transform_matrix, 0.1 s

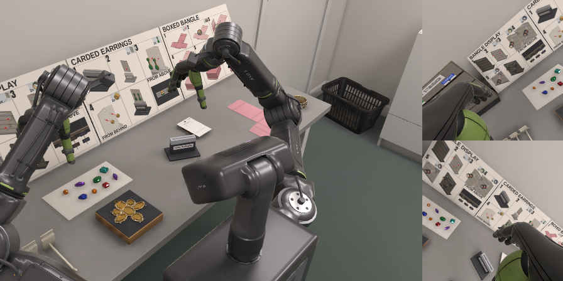R 439 -287 1173, 0 0 -100, 100 0 0, 96, tips 15 -12 123, 21 106 124, 4 106 125, -13 107 122, -28 104 102. L 465 102 1191, 0 0 -100, -100 0 0, 96, tips 15 12 123, 21 -106 124, 4 -106 125, -13 -107 122, -28 -104 102. Base. Camera -251 488 1790, 49 -64 -59, -76 -65 8
right matrix: 0.001 1.000 0.000 0.439 1.000 -0.001 0.000 -0.287 0.000 0.000 -1.000 1.173; gripper: 0.096; thumb: 0.015 -0.012 0.123; index: 0.021 0.106 0.124; middle: 0.004 0.106 0.125; ring: -0.013 0.107 0.122; little: -0.028 0.104 0.102
left matrix: 0.001 -1.000 -0.001 0.465 -1.000 -0.001 0.000 0.102 0.000 0.001 -1.000 1.191; gripper: 0.096; thumb: 0.015 0.012 0.123; index: 0.021 -0.106 0.124; middle: 0.004 -0.106 0.125; ring: -0.013 -0.107 0.122; little: -0.028 -0.104 0.102
base: 0.000 0.000 0.000

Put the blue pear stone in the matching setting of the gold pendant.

left matrix: 0.001 -1.000 -0.001 0.466 -1.000 -0.001 0.000 0.102 0.000 0.001 -1.000 1.192
